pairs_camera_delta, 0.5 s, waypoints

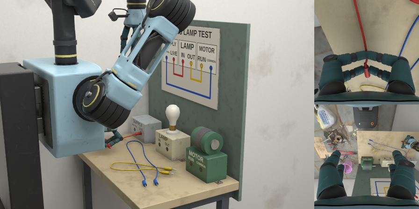R -62 -163 1282, 0 97 24, -50 -21 84, 112, tips 19 -66 131, 19 66 131, -19 66 131, -19 -66 131. L -211 182 1744, -2 95 31, 94 -9 33, 0, tips 19 5 108, 19 -5 108, -19 -11 107, -19 10 107. Base. Camera 635, 0 -97 -25

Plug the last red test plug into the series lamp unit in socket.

R: position x=+0 y=+0 z=+0 | L: position x=+37 y=-24 z=-18 rotation rx=-0.2 ry=-20.9 rz=-5.7 thumb thumb_x=+0 thumb_y=-11 thumb_z=-10 index index_x=+0 index_y=+17 index_z=-16 middle middle_x=+0 middle_y=+16 middle_z=-13 ring ring_x=+0 ring_y=-16 ring_z=-13 | base forward=+0 left=+0 turn_left=+0.0
